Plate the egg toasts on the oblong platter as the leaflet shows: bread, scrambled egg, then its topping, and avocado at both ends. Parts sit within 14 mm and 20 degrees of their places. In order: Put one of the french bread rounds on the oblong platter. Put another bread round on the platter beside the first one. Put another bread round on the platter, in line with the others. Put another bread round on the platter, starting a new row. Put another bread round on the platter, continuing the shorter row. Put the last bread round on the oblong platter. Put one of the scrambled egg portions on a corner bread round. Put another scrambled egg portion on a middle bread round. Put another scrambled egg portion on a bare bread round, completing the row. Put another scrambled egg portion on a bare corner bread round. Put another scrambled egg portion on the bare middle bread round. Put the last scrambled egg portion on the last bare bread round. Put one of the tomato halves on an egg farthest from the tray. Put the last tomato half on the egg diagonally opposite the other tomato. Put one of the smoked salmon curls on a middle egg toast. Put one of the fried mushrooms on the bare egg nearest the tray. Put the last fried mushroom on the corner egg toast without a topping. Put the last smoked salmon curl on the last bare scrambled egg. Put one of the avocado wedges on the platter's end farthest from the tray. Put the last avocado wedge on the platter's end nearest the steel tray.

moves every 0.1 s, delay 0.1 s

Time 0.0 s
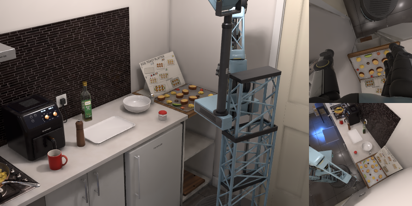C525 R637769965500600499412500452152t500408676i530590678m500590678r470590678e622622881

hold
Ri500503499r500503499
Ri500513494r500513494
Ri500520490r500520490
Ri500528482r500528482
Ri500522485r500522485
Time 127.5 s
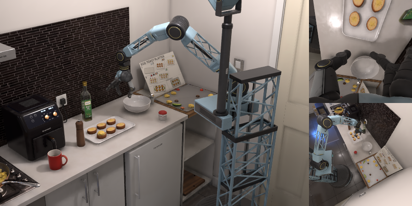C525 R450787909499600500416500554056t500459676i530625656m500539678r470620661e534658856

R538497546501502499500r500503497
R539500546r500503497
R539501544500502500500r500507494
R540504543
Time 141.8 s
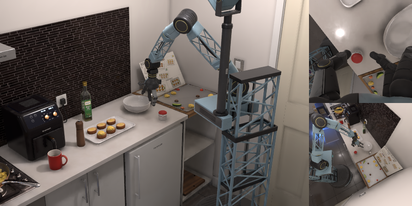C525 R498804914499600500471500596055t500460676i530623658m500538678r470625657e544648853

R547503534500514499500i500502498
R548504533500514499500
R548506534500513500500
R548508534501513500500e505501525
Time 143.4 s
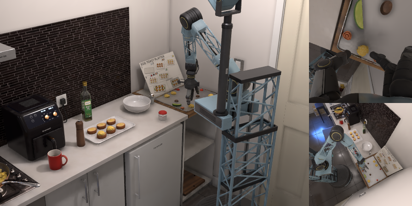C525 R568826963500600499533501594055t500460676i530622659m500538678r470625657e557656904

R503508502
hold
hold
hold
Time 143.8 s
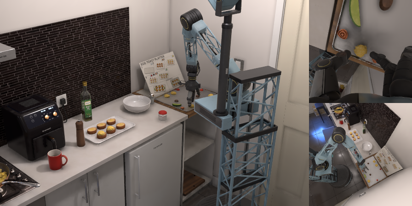C525 R569829964500600499533501594055t500460676i530622659m500538678r470625657e559659909

hold
R501502500
R502503500
R502504500
R501505500
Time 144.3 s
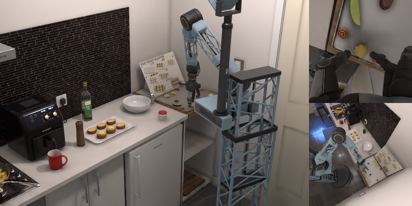C525 R570829964500600500533500594055t500460676i530622659m500538678r470625657e559659909

R501505499
R501505500
R500505500
R500505500
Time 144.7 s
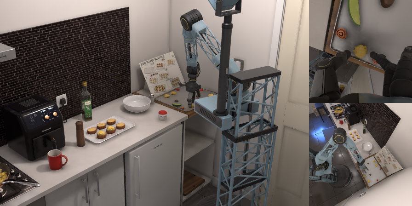C525 R570831964500600500533500594055t500460676i530622659m500538678r470625657e559660911

R500504500
R500504500
R500504500
R500503500
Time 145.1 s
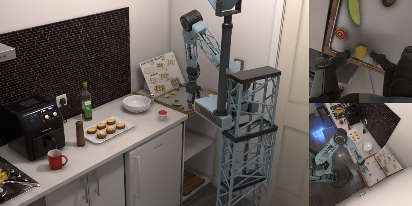C525 R570833964500600500533500594055t500460676i530622659m500538678r470625657e559661912

R500502500
hold
hold
hold
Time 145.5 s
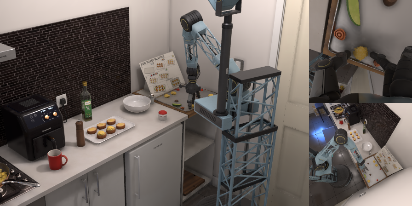C525 R570834964500600500533500594055t500460676i530622659m500538678r470625657e559662913

Rt500504500i500502498m500496500
Rt500505500m500494500
Rt500505500
Rt500506500m500494500
Rt500506500m500494500
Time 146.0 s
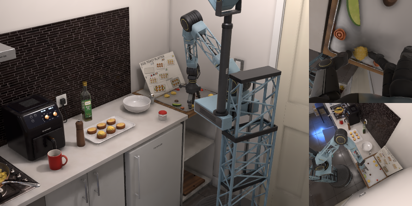C525 R570834964500600500533500594046t500463676i530621660m500533678r470625657e559662913

Rt500506500m500494500
Rt500506500m500494500
Rt500502500m500498500
Rt500503499i500502498m500495498r500498501
Ri500499501r500496504
Rt500505499i500498502m500493498r500495504
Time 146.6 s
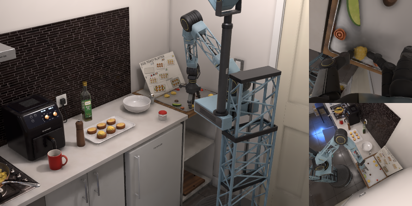C525 R570834964500600500533500594037t500468676i530621660m500528679r470624657e559662913

Ri500498502m500494499r500492506
Ri500498502
Rr500493505
Rt500504499i500498501r500495504
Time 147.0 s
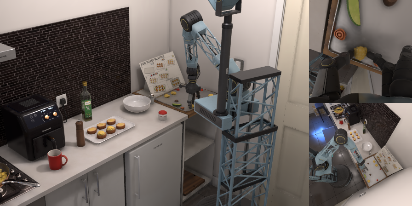C525 R570834964500600499533501594036t500469676i530619662m500528678r470616664e559662913

R500496500e496499494
R499489499i500498501r500497502e496494488
R496480496i500495503
R491472491
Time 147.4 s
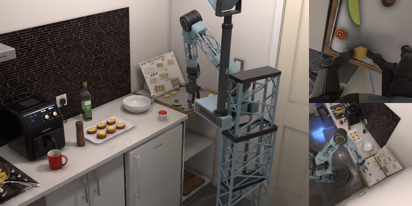C525 R570833964500600500533500594036t500469676i530616664m500528678r470612667e558661911

R484467484500499500500
R475466475500498499500
R469468468500497499500
R465472464500496500500
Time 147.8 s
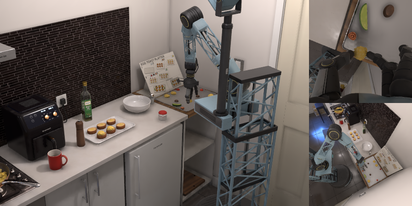C525 R564820958500600500532500595036t500469676i530612667m500528678r470610668e557652897

R464475463500495500500
R464477462499494500500e495486453
R462479461499494500500e495488455
R461481461499494499500e498489458
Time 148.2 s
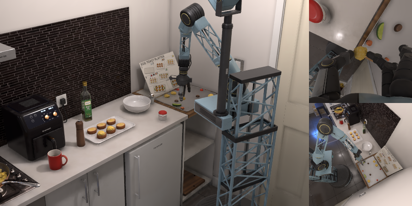C525 R549809943500600501525500597036t500469676i530612667m500528678r470610668e556644877

R460484462500494499500e499492462
R458487462500494500500e498495464
R457490463499494500500e496498468
R456492465499493500500e494501471
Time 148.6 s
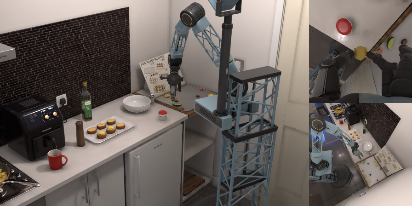C525 R532802927500600501517499599036t500469676i530611667m500528678r470610668e555640860

R454495466499493500500e492503474
R452498466500494501500e490506476
R451500468500494501500e487509479
R451501470499494500500e485511481
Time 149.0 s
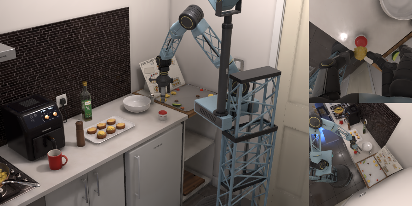C525 R513799912500600500508499600036t500469676i530611667m500528678r470610668e552642848

R451504472499494500500e483514483
R450507473500493501500e481516485
R449509475500493501500e479518486
R449511477500494501500e477521489
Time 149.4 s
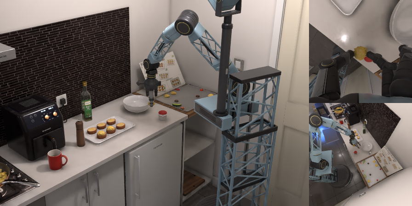C525 R493801900501600500499500600036t500469676i530611667m500528678r470610668e544648840

R449514479500494501500e476524491
R449516480500494501500e475527492
R450518480500494501500e475529493
R450520481500494501500e475531494
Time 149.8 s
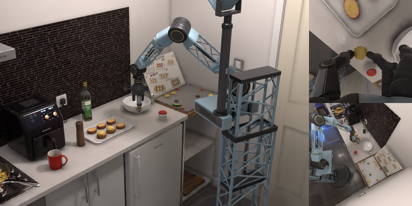C525 R471807891501600500490500599036t500469676i530611667m500528678r470610668e534658835

R452520482499495501500e476531495
R457521483499496501500
R464521486
R472521490500499501500
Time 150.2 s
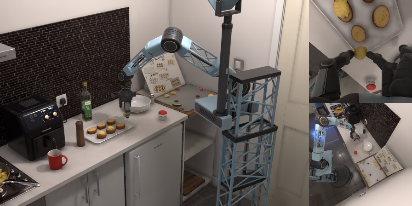C525 R451815883501600500482500598036t500469676i530611667m500528678r470610668e523672833

R481520493
R490517496
R496512499
hold
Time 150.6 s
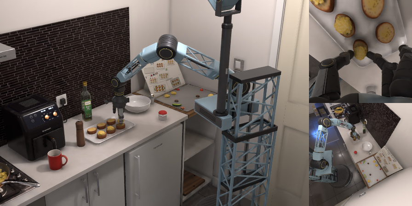C525 R442824880501600500481500598036t500469676i530611667m500528678r470610668e518681832

R501501501500499501500
hold
hold
R500500500
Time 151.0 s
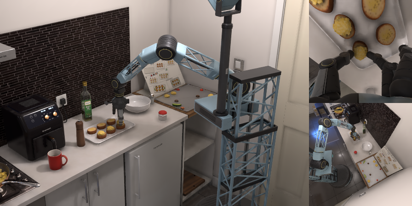C525 R442825880500600500480500598036t500469676i530611667m500528678r470610668e517681833

R499502500
R500503500
R500504500
R500504500
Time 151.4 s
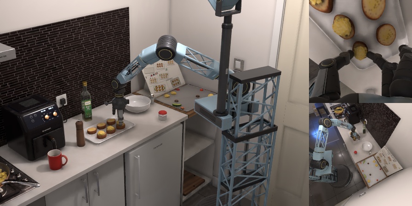C525 R442826880500600500481500598036t500469676i530611667m500528678r470610668e517682833

R500504500
R500503500
R501502500
R501502499
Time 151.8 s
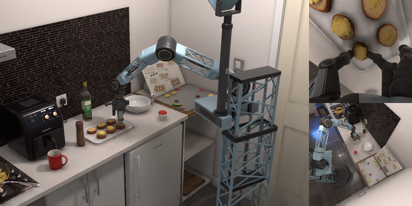C525 R442828880500600500481500598036t500469676i530611667m500528678r470610668e516683833

hold
R500500500
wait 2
Rt500502499m500497499
Rt500501500m500499500
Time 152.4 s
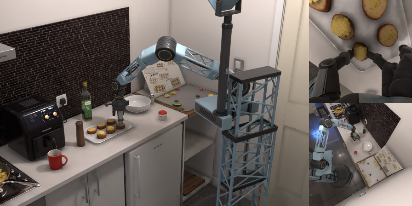C525 R442828880500600500481500598037t500468676i530611667m500529679r470610668e516683833

Rt500499500m500501500
hold
Rt500499500m500501500
Rt500498500m500501500
Rt500495500m500505500
Rt500494500i500506496m500506500r500507495
Rt500496500i500510493r500510492
Ri500510492m500502499r500511492
Rt500500499i500507494m500500499r500508494
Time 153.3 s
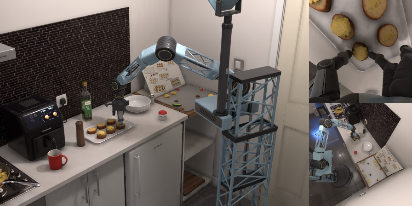C525 R442828880500600500481500598048t500463676i530616664m500535679r470615664e516683833

R501493500t500497500i500505496m500503500r500505496
R502485501t500496500m500504500r500503498
R506475506500501500500
R511469512500502500500t500498500
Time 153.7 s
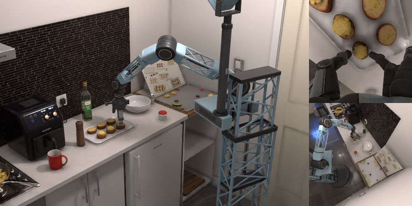C525 R442825880500600500480500598052t500461676i530625657m500537678r470623658e517681833

R519466521500503500500e516474504
R528467529500505500500e517473507
R534471534500508500500e518474511
R537475538500511499500e517476513
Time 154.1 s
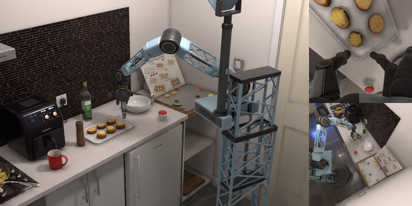C525 R449812888499600500485500599056t500459676i530625657m500539678r470625657e524671835

R539480539500514499500e515480513
R540481539500516499500e514481513
R542484538500516499500e514483512
R543485538500517500500e513485512
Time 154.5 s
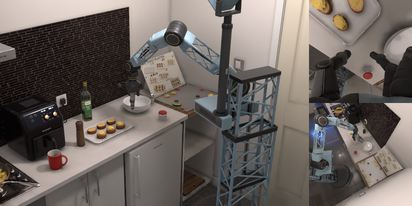C525 R465803903500600500504500600056t500459676i530625657m500539678r470625657e531661840

R544488537500517500500
R545490535500517499500
R547492534500517499500
R548495533500517499500e509491514
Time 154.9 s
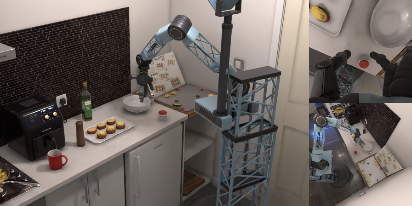C525 R483798918499600500528500596056t500459676i530625657m500539678r470625657e537655846

R548497534500517500500e507494514
R548499534500517500500
R546501535500517499500
R544502538500517499500
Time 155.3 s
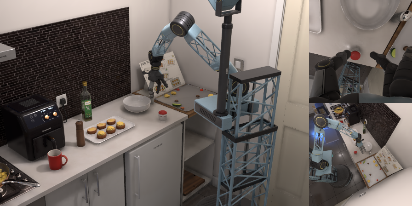C525 R503796932499600500551501586056t500459676i530625657m500539678r470625657e541651853

R539506542500517499500
R535509546500517500500e493513530
R528511550500517500500
R519513552500517500500
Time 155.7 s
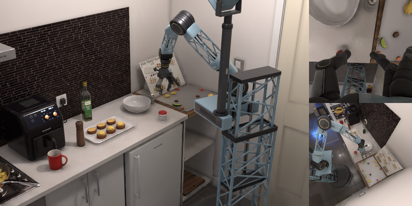C525 R520799949500600500571501570056t500459676i530625657m500539678r470625657e540654864

R511516554501517499500
R506519555501517500500
R502521554501517500500
R501521554501517500500e486540538
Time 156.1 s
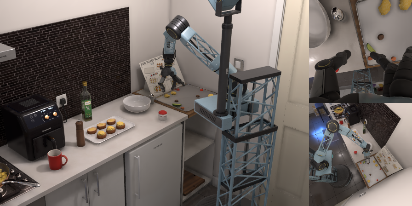C525 R526805971500600499586500550056t500459676i530625657m500539678r470625657e534665880

R499523553501516501500e488541538
R499524552501514501500
R500524549501512501500
R500524544501509501500
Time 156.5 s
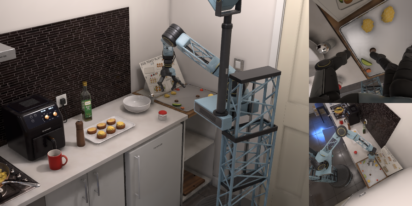C525 R526815994501600499596500529056t500459676i530625657m500539678r470625657e529683897

R499523535501506501500
R500521527501503501500
R500518518
R500515510
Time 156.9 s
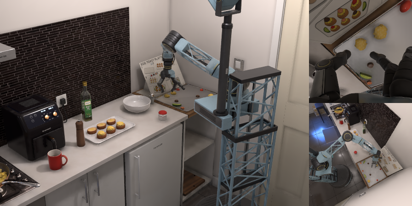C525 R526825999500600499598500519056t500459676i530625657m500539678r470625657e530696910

R499509504501500500500
hold
hold
hold
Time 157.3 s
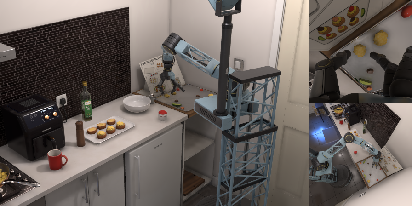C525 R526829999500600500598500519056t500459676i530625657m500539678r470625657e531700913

R500500500
R500502499e498503499
R500503499e497505499
R499504499
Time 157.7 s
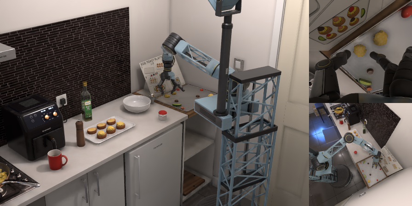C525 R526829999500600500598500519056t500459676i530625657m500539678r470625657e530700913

R499504500
R500505499
R500505500
R500505500
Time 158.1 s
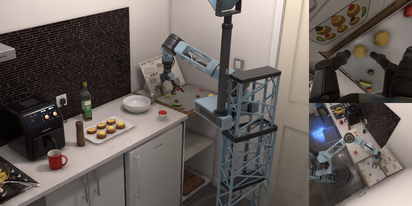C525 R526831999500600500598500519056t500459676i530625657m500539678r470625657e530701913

R500505500
R501505500
R500504500
R500504500
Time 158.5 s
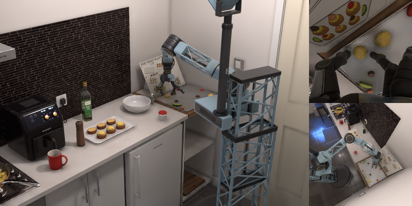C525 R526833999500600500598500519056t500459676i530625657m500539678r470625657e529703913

R500503500
hold
hold
R500500500t500502500m500499500
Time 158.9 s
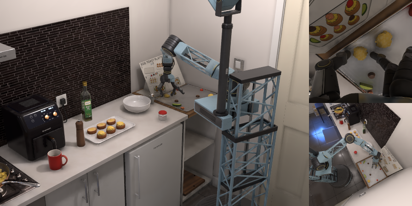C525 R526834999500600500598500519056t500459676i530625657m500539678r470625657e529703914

Rt500505500m500495500
Rt500506500
Rt500506500m500495500
Rt500506500m500495500
Rt500506500m500495500
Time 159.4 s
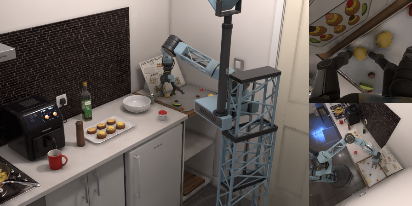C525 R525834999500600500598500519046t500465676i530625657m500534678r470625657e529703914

Rt500506500m500495500
Rt500506500m500495500
Rt500501500m500499500
Rt500503499i500499501m500495499r500498502
Ri500496503r500495504
Rt500504498i500494505m500494498r500494505
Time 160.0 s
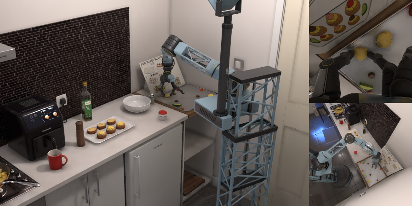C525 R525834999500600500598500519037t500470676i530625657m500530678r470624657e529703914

Rt500504499r500495504
Ri500493505r500494505
Ri500493505r500494505
hold
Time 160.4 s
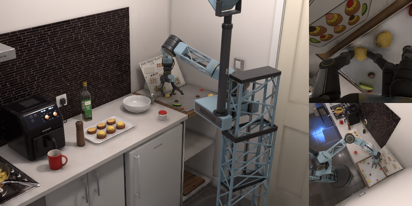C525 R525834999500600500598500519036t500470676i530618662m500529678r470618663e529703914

R500493499i500495503r500498501
R500485497r500501499
R501476490
R501472481r500498501
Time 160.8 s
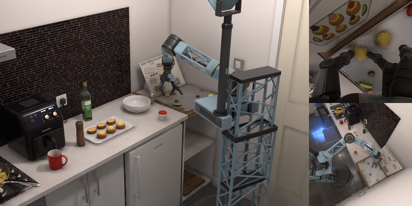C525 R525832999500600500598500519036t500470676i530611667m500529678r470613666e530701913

R500469468500498500500e497467470
R500470457500496500500e496464463
R500474450499495500500r500498501
R500478447499493499500
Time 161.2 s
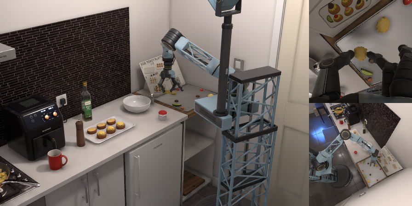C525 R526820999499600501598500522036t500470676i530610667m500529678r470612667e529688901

R500481446499491499500
R499483444499490499500e504466458
R498485443499488499500e506468458
R497486443500486499500e509469459
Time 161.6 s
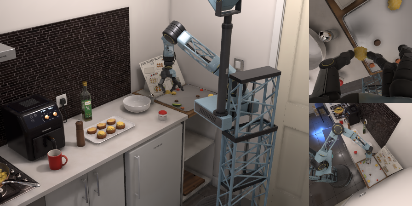C525 R525811977499600501594500533036t500470676i530610667m500529678r470610668e531672884

R497487443499486499500e512470460
R496487443499486499500e513472461
R493489444499486499500e514475462
R490490444499485500500e515477463
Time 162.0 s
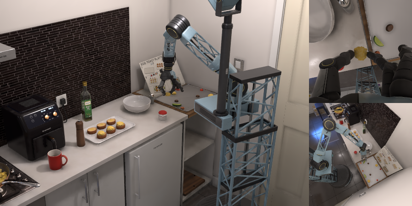C525 R524806953500600501586500551036t500470676i530610667m500529678r470610668e536659867

R488491444499485500500
R486491445499485499500
R482493446499486499500
R477494447500486500500
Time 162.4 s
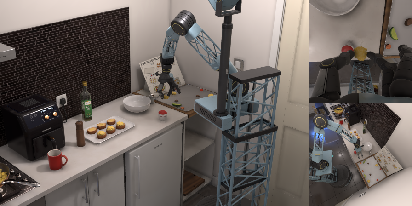C525 R519802930500600500573500569036t500470676i530610667m500529678r470610668e542650852

R474496448500486500500
R471496450499485500500
R467498453499485499500e501500472
R463499455499485500500e498504473
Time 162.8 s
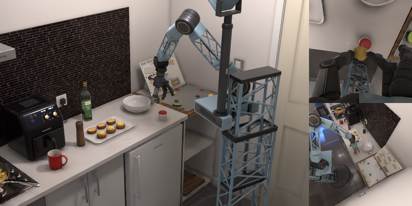C525 R509800908500600501557500582036t500470676i530610667m500529678r470610668e547645839

R460501457500486500500e495507477
R458501460500486500500e494508481
R455502465499486500500e490512484
R452504467499485501500e487515487
